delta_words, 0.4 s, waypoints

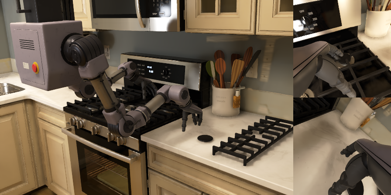R 194 603 1521, 0 100 0, 71 0 70, 96, tips 15 -10 124, 25 100 126, 5 103 125, -11 40 66, -27 38 60. L 0 537 1881, 31 90 -31, -71 0 -70, 96, tips 15 10 124, 26 -103 125, 5 -103 125, -16 -103 122, -39 -98 105. Base. Camera 651, -1 28 96, 100 5 0

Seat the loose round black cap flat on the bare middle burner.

R right 30 up 1 near 34t500500500i501502499m500500500r500500500l500500500 L up 1t500501500i500499500m500500500r500500500l500499500
